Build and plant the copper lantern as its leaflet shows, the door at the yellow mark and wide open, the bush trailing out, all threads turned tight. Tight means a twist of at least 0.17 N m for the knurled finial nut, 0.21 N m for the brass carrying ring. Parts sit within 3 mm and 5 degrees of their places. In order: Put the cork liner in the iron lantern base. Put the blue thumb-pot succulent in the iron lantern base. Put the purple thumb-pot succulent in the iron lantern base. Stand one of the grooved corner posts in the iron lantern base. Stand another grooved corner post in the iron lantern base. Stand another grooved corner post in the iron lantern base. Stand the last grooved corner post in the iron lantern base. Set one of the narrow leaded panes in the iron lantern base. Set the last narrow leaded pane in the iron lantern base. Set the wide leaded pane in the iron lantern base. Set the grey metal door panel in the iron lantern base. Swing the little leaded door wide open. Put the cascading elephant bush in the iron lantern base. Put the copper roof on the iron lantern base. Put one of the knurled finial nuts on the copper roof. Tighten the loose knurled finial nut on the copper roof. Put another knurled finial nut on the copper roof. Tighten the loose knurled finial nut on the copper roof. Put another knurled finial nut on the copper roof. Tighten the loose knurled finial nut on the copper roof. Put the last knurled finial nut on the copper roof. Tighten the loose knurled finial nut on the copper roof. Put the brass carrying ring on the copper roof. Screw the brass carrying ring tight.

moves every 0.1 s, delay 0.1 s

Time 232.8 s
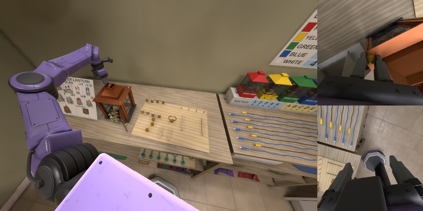C550 R652576271500600500533500406094e588509218 L407620398500600500562500421023e400558315 E526550

L500500500500526500500
L500500500500540500500
L501500500500556500500
L501500500500567500500
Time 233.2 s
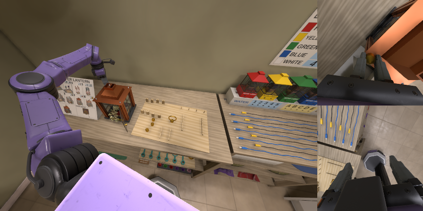C550 R652576271500600500533500406094e588509218 L407620399500600500531500405023e400558315 E526550

L501500500500571500500
L501500500500571500500
L501500500500568500500
L501500500500547500500
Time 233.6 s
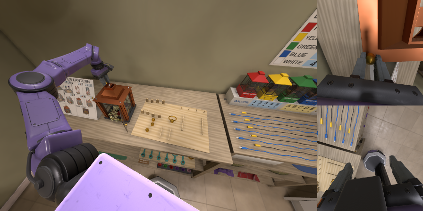C550 R652576271501600500533500406094e588509218 L407620399500600500450500414023e400557315 E526550

L501499500500524500500
hold
hold
hold
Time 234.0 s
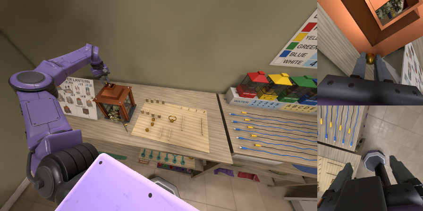C550 R652576271500600500533500406094e588509218 L407620399500600500419500442023e400557315 E526550

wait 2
L500498500500475500510
L500497500500451500507
L500497500500433500500
L500497499500429500500
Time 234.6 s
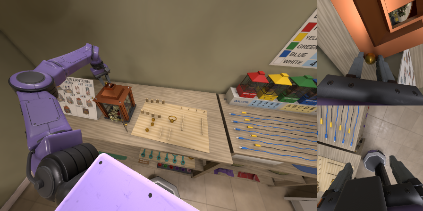C550 R652576271500600500533500406094e588509218 L407620399500600500436500423031e400557315 E526550

L499497499500428500500
L499496500500428500500
L500496500500428500500
L501496500500428500500
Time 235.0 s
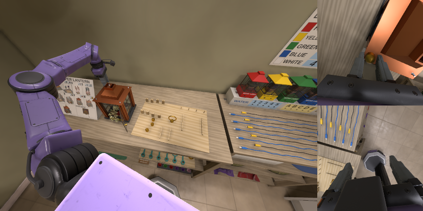C550 R652576271500600500533500406094e588509218 L407619399500600500518500402030e400557315 E526550

L501497500500429500500
L500499500500429500500
L500500500500429500500
L500500500500428500500
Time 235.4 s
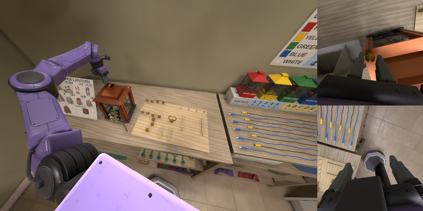C550 R652577271500600500533500406094e588509218 L407618399500600500588500452030e400557315 E526550

L500500500500428500500
L500500500500428500500
L500500500500428500500
L500499500500428500500
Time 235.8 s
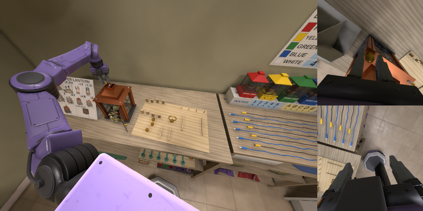C550 R652576271500600500533500406094e588509218 L407618399500600500593500538030e400558315 E526550

L500499500500428500500
L500500500500429500500
L500500500500429500500
L500500500500429500500
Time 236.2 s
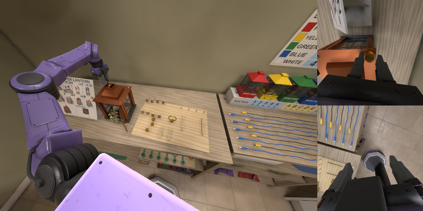C550 R652576271500600500533500406094e588509218 L407618399500600500529500596030e400558315 E526550

L500500500500428500500
L500500500500428500500
L500502500500428500500
L500503500500428500500
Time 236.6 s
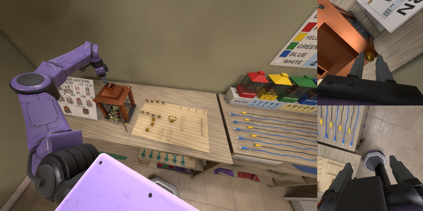C550 R652576271500600500533500406094e588509218 L407618399500600500445500583030e399559315 E526550

L500505499500428499500
L500506499500433499500
L500505499500453500500
hold
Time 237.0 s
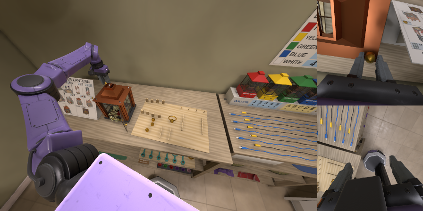C550 R652577271500600500533500406094e588509218 L407619399500600500401500511030e399560315 E526550

R500500500 L500501500500493500500
hold
hold
L500500500500525500470
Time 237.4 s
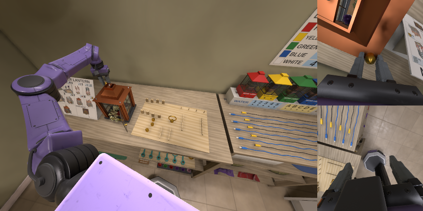C550 R652576271500600500533500406094e588509218 L407620399500600500401500490030e399561315 E526550

L500500500500550500500
L501500500500568500500
L501500500500571500500
L500500500500571500500
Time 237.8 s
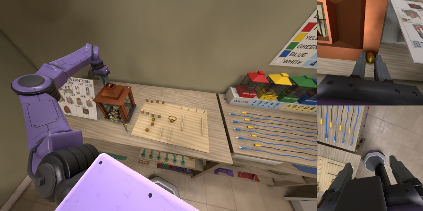C550 R652577271500600500533500406094e588509218 L407620399500600500407500536024e399560315 E526550

L500500500500571500500
L500500500500572500500
L500500500500572500500
L500500500500572500500
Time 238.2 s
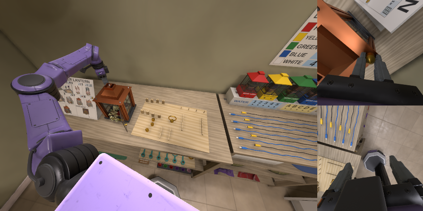C550 R652577271500600500533500406094e588509218 L407620399500600500469500595024e399560316 E526550

L500500500500572500500
L500500500500572500500
L500500500500572500500
L500500500501572500500
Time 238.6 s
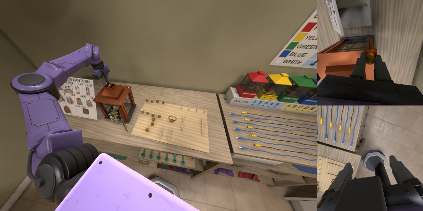C550 R652576271500600500533500406094e588509218 L407620399500600499554500584024e400559316 E526550

L500500500501572500500
L500500500501571500500
L500500501500571500500
L500500501500572500500
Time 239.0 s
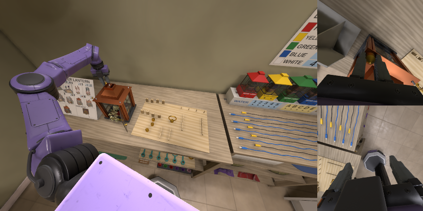C550 R652576271500600500533500406094e588509218 L407620398500600500599500511024e399559315 E526550

L500500501500572500500
L500500501500572500500
L500500501500572500500
L500500501500572500500
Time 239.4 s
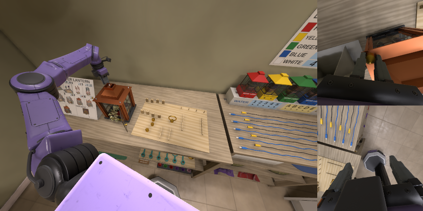C550 R652576271500600500533500406094e588509218 L407620399500600500572500430024e400558315 E526550

L501500501500572500500
L501500500500571500500
L501500500500571500500
L501500500500572500500
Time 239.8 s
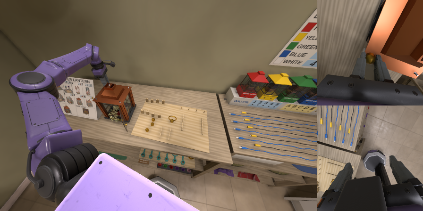C550 R652576271500600500533500406094e588509218 L407620399500600500491500400024e400558315 E526550

L501500500500568500500
L501500500500547500500
L501500500500524500500
hold
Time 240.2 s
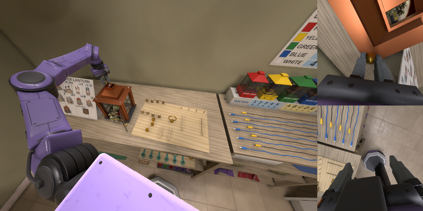C550 R652576271500600500533500406094e588509218 L407620399500600500423500437024e400557315 E526550

hold
hold
L501498500500475500510
L500497500500450500506
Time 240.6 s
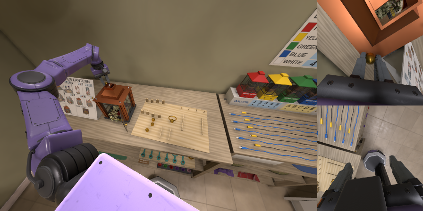C550 R652576271500600500533500406094e588509218 L407620399500600500419500442024e400557315 E526550

L500497500500433500500
L499497499500429500500
L499497499501428500500
L500496500501428500500
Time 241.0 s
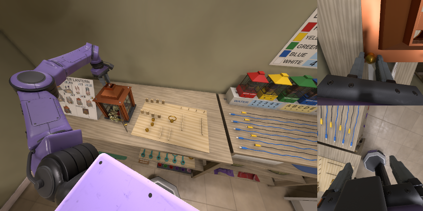C550 R652577271500600500533500406094e588509218 L407619399500600500474500403030e400557315 E526550

L500496500500428500500
L501496500500429500500
L500497500500429500500
L500499500500429500500
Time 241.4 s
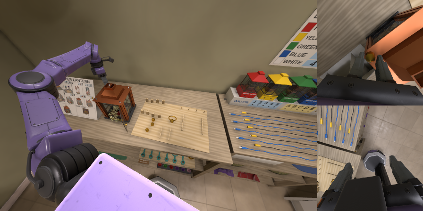C550 R652576271500600500533500406094e588509218 L407618399500600500559500419030e400557315 E526550

L500500500500428500500
L500500500500428500500
L501500500500428500500
L500499500500428500500
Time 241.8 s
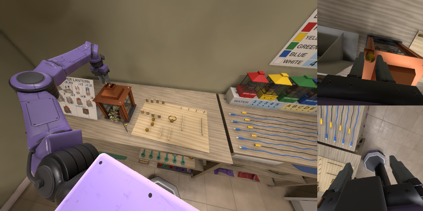C550 R652576271500600500533500406094e588509218 L407618399500600500600500494030e400558315 E526550

L500500500500428500500
L500499500500428500500
L500500500500429500500
L500500500500431500500
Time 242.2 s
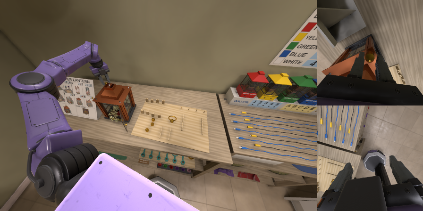C550 R652577271500600500533500406094e588509218 L407618399500600500567500574030e400558315 E526550

L500500500500445500500
L500500500500460500500
L500500500500472500500
L500500500500476500500
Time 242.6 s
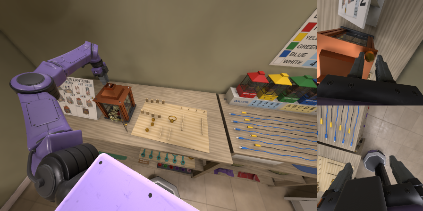C550 R652576271500600500533500406094e588509218 L407618399500600500502500600030e400559315 E526550

L500500500500477500500
L500500500500474500500
L500500500500460500500
L500500500500444500500
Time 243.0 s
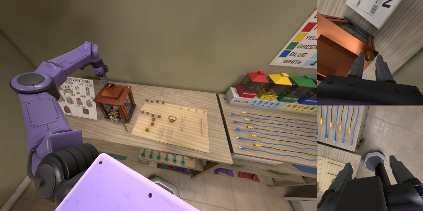C550 R652576271500600500533500406094e588509218 L407618399500600500472500596030e400559315 E526550

L500501499500433500500
L500503499500429500500
L500505499500429500500
L500507500500433500500
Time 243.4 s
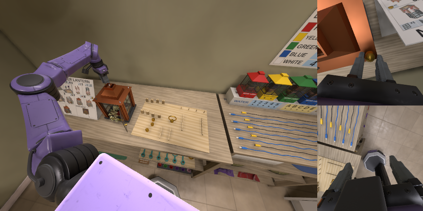C550 R652576271500600500533500406094e588509218 L407618399500600500414500551030e399560315 E526550

L500505500500453499500
L500502500500476499500
hold
hold
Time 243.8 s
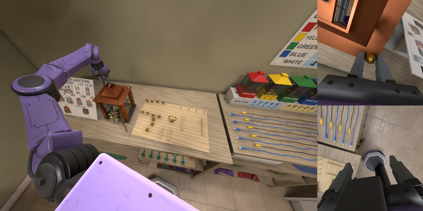C550 R652576271500600500533500406094e588509218 L407620399500600500400500491030e399561315 E526550

hold
L500500500500525500470
L501500500500549500500
L501500500500567501500
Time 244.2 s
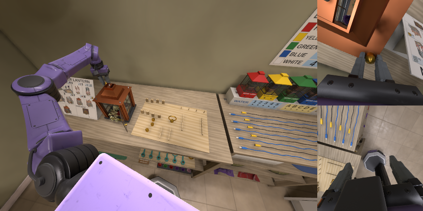C550 R652576271500600500533500406094e588509218 L407620399501600500400501496024e399561315 E526550

L501500500500571501500
L500500500500572500500
L500500500500572500500
L500500500500572500500
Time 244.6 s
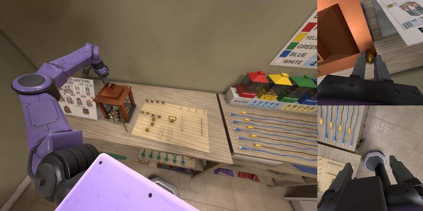C550 R652576271500600500533500406094e588509218 L407620399500600500431501572024e399560315 E526550

L500500500500572500500
L500500500500572500500
L500500500500572500500
L500500500500571500500
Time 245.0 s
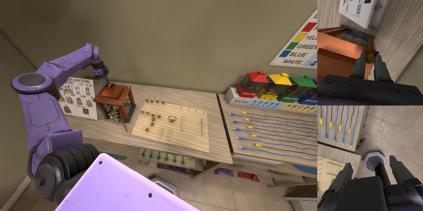C550 R652576271500600500533500406094e588509218 L407620399500600499513501599024e400559316 E526550

L500500500500569500500
L500500500500555500500
L500500500500540500500
L500500500500529500500
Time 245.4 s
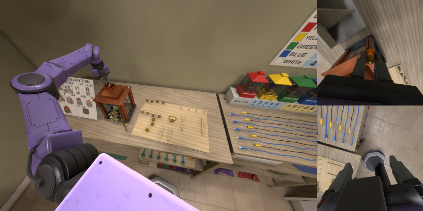C550 R652576271500600500533500406094e588509218 L407620399500600499582501558024e400559315 E526550

L500500500500525500500
L500500500500524500500
L500500500500526500500
L500500500500540500500
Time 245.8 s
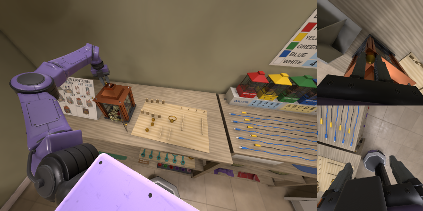C550 R652576271500600500533500406094e588509218 L407620398500600500596501527024e400559315 E526550

L500500500500555500500
L500500500500567500500
L500500500500570500500
L500500501500572500500
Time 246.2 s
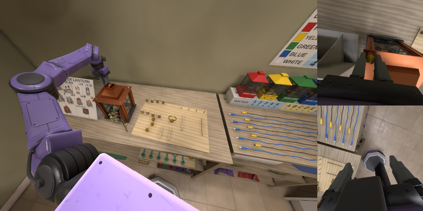C550 R652576271500600500533500406094e588509218 L407620398499600500595500468024e400558315 E526550

L500500501500572500500
L500500500500572500500
L500500500500571500500
L501500500500571500500
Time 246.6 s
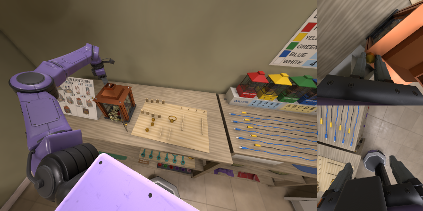C550 R652576271500600500533500406094e588509218 L407620399500600500535500406024e400558315 E526550

L501500500500572500500
L501500500500572500500
L501500500500568500500
L501500500500547500500
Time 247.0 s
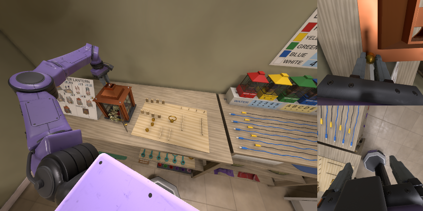C550 R652576271501600500533500406094e588509218 L407620399500600500450500414024e400557315 E526550

L501500500500524500500
hold
hold
hold
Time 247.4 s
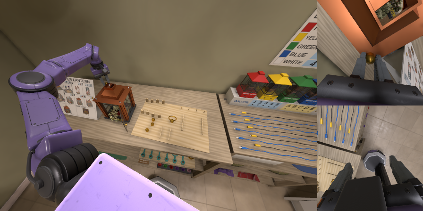C550 R652576271500600500533500406094e588509218 L407620399500600500419500442024e400557315 E526550

L500499500500476500510
L500498500500452500506
L500498500500435500500
L500498500500431500500
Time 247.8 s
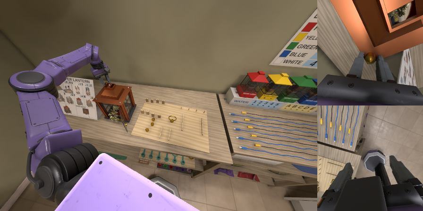C550 R652576271500600500533500406094e588509218 L407620399500600500435500424030e400557315 E526550

L499497500500430500500
L499496500500430500500
L500496500500430500500
L501496499500430500500
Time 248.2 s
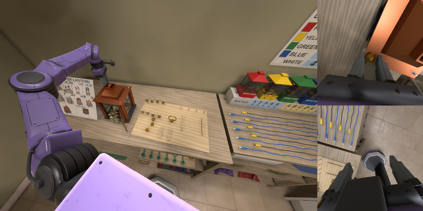C550 R652576271500600500533500406094e588509218 L407619399500600500515500401030e400557315 E526550

L501498499500431500500
L500499500500431500500
L500500500500431500500
L500500500500430500500
